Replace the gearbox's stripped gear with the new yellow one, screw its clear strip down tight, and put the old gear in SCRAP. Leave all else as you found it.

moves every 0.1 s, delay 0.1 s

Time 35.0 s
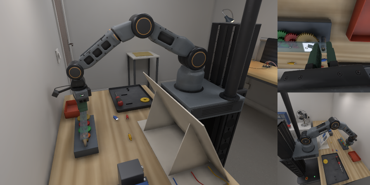C525 R432601421500600500449500586016e502510440

R500500500499475500500
R500499501500453500500
R500499501500444501500
R500499501499442500497
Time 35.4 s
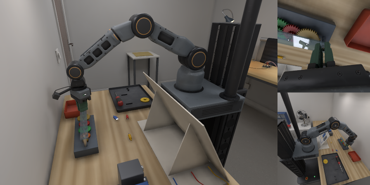C525 R432601421500600500415500552009e502509440

R500499501500442500500
R500499501500443500500
R500499501500442500500
R500499501500442500500
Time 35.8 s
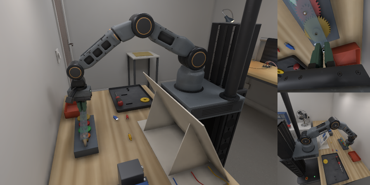C525 R432601421500600500403500477008e502509440

R500499501500441500500
R500499501499442500500
R500499501499443500500
R500499501500443500500
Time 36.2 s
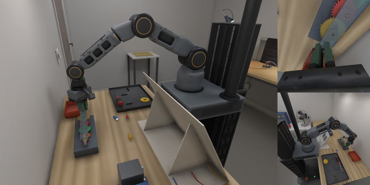C525 R432601421500600500456500410008e502509440

R500499501500441500500
R500499501500442500500
R500499501500442500500
R500499501500442500500
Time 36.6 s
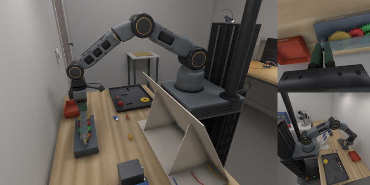C525 R432601421500600500551500414008e502509440

R500499501500442500500
R500499501500442500500
R500499501500441500500
R500499501499442500500
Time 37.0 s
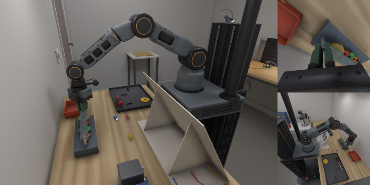C525 R432601421500600500597500474008e502509440

R500499501499443500500
R500499501500442500500
R500499501500442500500
R500499501500443500500
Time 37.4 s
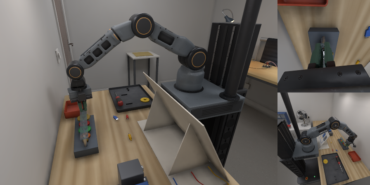C525 R432601421500600500581500559008e502509440

R500499501500442500500
R500499501500446500500
R500499501499466500500
hold
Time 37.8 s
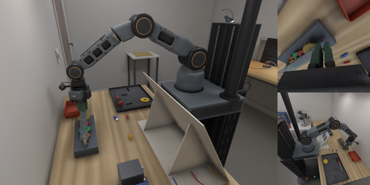C525 R432601421500600500509500600008e502509440

hold
hold
R500499501500501500508
R500499501501505500500
R500499501501526500500
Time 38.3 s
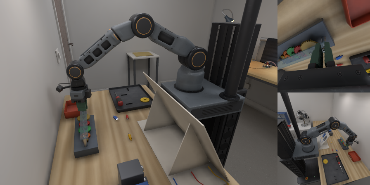C525 R432601421500600499498501600008e502509440

R500499501500548500500
R500499500500556500500
R500500500501557500500
R500500500501558500500
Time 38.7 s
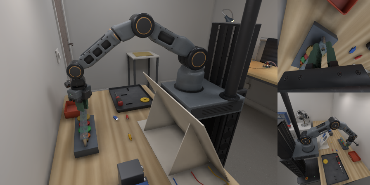C525 R432601421500600499555500584016e502509440

R500500500501558500500
R500500500501558500500
R500500499500558500500
R500500500500559500500
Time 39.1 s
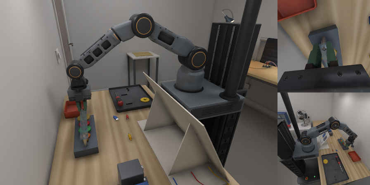C525 R432601421500600500599500511016e502509440

R500500500500558500500
R500500500501557500500
R501500500501558500500
R500500500500558500500
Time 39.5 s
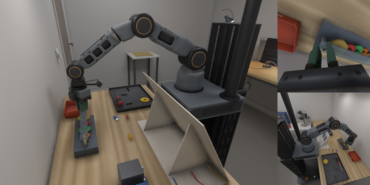C525 R432601421500600500571500430016e502509440

R500500500500557500500
R500500500500557500500
R500500500500558500500
R500499500500559500500
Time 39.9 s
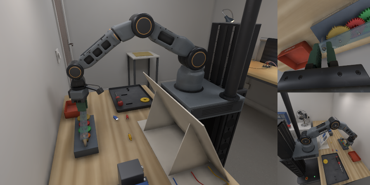C525 R432601421500600500480500402016e502509440

R500500500501559500500
R500500500501558500500
R500500500500558500500
R500500500500557500500
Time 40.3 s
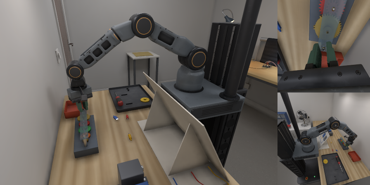C525 R432601421500600500417500445016e502509440

R500500500500558500500
R500500500500558500500
R500500500501557500500
R500500500501558500500
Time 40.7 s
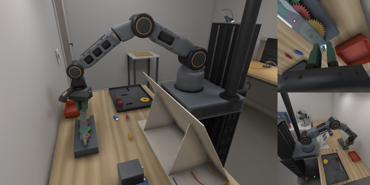C525 R432601421500600500408500539016e502509440

R500500500500555500500
R500500500500534500500
hold
R500500500500501500500
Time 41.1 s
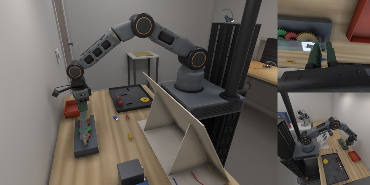C525 R432601421500600500448500585016e502509440

hold
R500499500500500500491
hold
R500500500500495500500
R500500501500474500500
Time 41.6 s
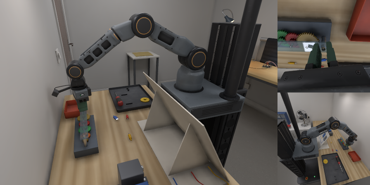C525 R432601421500600500448500585014e502509440

R500500501500453500500
R500500501500444500497
R500500501500442500500
R500500501499442500500
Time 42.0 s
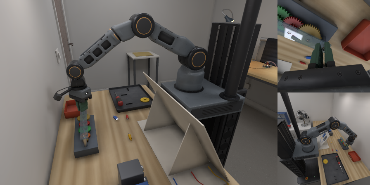C525 R432601421500600500409500542008e502509440

R500500501499442500500
R500500501500442500500
R500500501500443500500
R500500501500442500500
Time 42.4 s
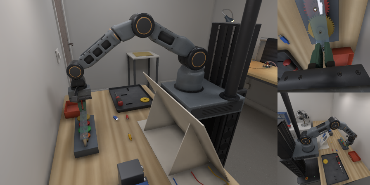C525 R432601421500600500415500447008e502509440

R500500501500442500500
R500500501500441500500
R500500501499441500500
R500500501499442500500
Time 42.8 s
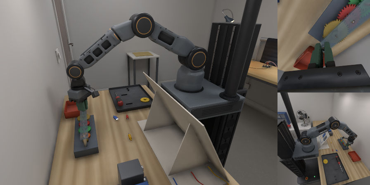C525 R432601421500600500477500403008e502509440

R500500501500442500500
R500500501500442500500
R500500501500443500500
R500500501500442500500
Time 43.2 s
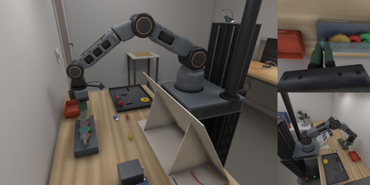C525 R432601421500600500560500420008e502509440

R500500501500442500500
R500500501500442500500
R500500501500443500500
R500500501500443500500
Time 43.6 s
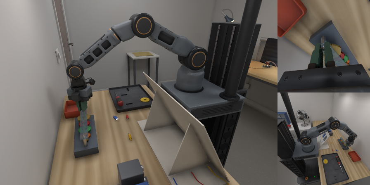C525 R432601421500600500600500496008e502509440

R500500501499442500500
R500500501499442500500
R500500501500442500500
R500500501500442500500
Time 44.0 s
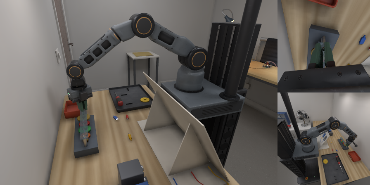C525 R432601421500600500566500575008e502509440

R500500501500447500500
R500500501500467500500
R500500501500488500500
hold
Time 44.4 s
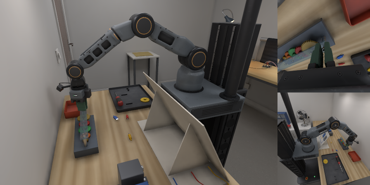C525 R432601421500600500500500600008e502509440

hold
R500500501500501500508
R500500501500506500500
R500500501500526500500
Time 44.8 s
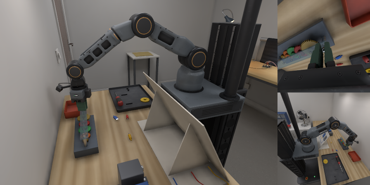C525 R432601421500600500499500600008e502509440

R500500501501547500500
R500499500501557500500
R500500499501558500500
R500500499500558500500
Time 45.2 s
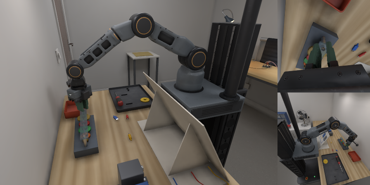C525 R432600421500600500564500577016e502509440

R500500500500558500500
R500500500501558500500
R500500500501559500500
R500500500501558500500
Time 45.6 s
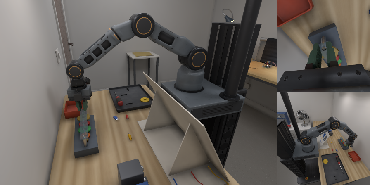C525 R432601421500600500599500488016e502509440

R500500500500557500500
R500500500500557500500
R500500500501558500500
R500500500501558500500
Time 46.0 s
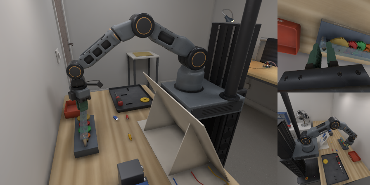C525 R432600421500600500563500422016e502509440

R500500500500557500500
R500500500500558500500
R500499500500558500500
R500500500501558500500
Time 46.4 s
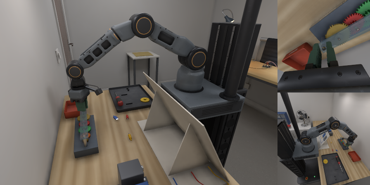C525 R432600421500600500469500405016e502509440

R500500500501558500500
R500500500500558500500
R500500500500558500500
R500500501501558500500
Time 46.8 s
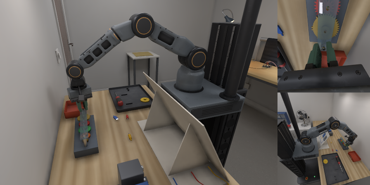C525 R432600421500600500407500464016e502509440

R500500500501558500500
R500500500500557501500
R500500500500558501500
R500499500500558500500
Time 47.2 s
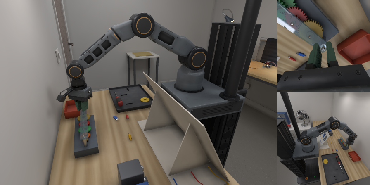C525 R432601421500600500413500550016e503509440

R500500500500553500500
R500500500501533500500
hold
R500500500500502500500
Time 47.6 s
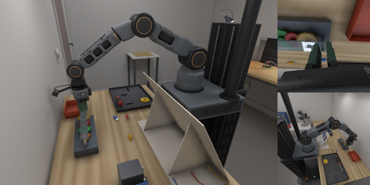C525 R432600421500600500449500586016e503509440

hold
hold
R500500500500499500484
R500500500500494500500
R500500500500474500500
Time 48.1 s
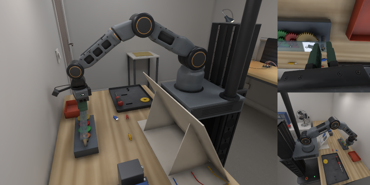C525 R432601421500600500449500586016e503509440

R500500500500453499500
R500499500499444499500
R500499500499443500500
R500499500499442501500
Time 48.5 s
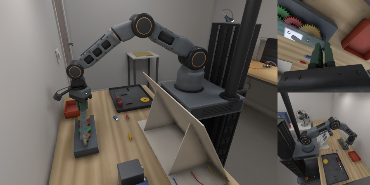C525 R432601421501600500410501543008e502509440

R500500500500441500500
R500500500500442500500
R500500500500442500500
R500500500500442500500
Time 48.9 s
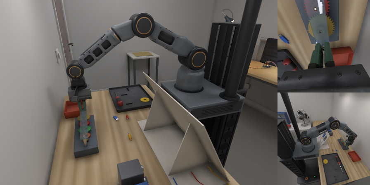C525 R432600421500600500415500447008e503509440

R500500501499442500500
R500500501499443499500
R500500501500443500500
R500500501500442500500
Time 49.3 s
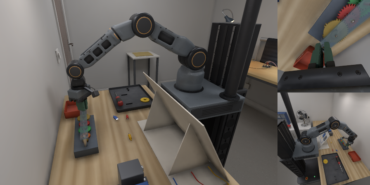C525 R432600421500600499476500403008e502509440

R500500501500442500500
R500500501500442500500
R500500501500441500500
R500500501500442500500
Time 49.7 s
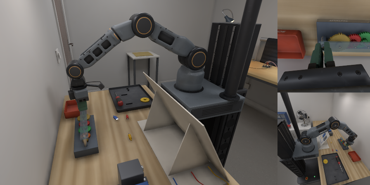C525 R432600421500600500569500427008e503509440

R500499501500442500500
R500499501500441500500
R500499501499442500500
R500499501499442500500
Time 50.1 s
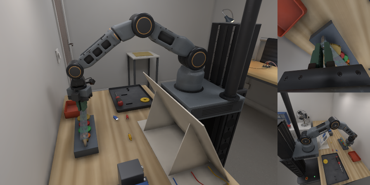C525 R432600421500600500600500508008e503509440

R500500501500443500500
R500500501500442500500
R500500501500441500500
R499500501499441500500
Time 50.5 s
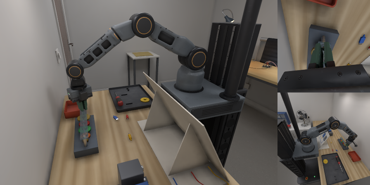C525 R432600421500600500567500574008e503509440

R499500501499446500500
R500500501500466501500
R500500501500489501500
hold
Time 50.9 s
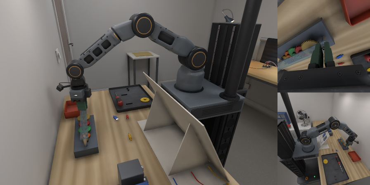C525 R432600421500600500499500600008e503509440

hold
R499500500500500500529
hold
hold
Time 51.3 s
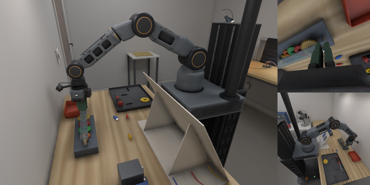C525 R432600421500600500498500600008e503509440

hold
hold
hold
R500499500
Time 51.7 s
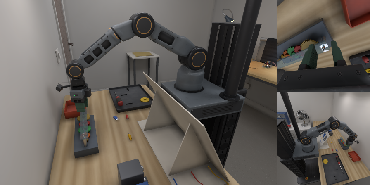C525 R432600421500600500498500600037e503509440

R500493500500501500500
R501487499500504500500
R502488494500520500500
R504492489500537500500
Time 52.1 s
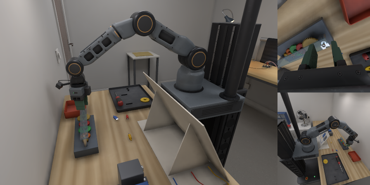C525 R432597420500600500505500600037e503507440

R505496485501548500500
R505499484501553500500
R505500483500554500500
R505500484500555500500
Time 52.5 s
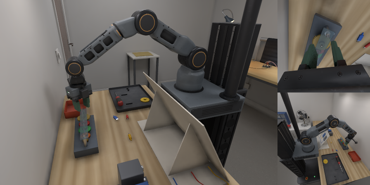C525 R434595413500600500578500563037e505506437

R506500483500555500500
R506500483500555500500
R505500484500554500500
R505500484500555500500
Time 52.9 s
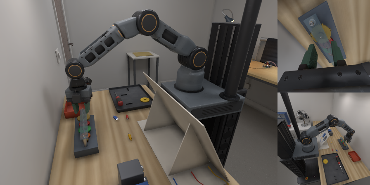C525 R437595406500600500600500496037e506506434

R506501483500555500500
R506500484500554500500
R505500484500554500500
R505500484500554500500
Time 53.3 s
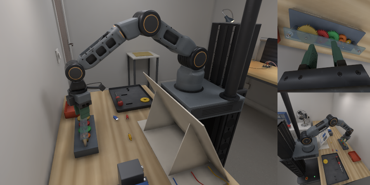C525 R439595399500600500564500423037e507507431

R505500483500555500500
R505499483500555500500
R506500484500554500500
R506501484500554500500
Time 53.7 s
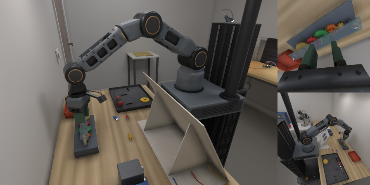C525 R441595392500600500486500401037e508508427

R505500484500555500500
R505500484500555500500
R506500484500555500500
R506500483500555500500
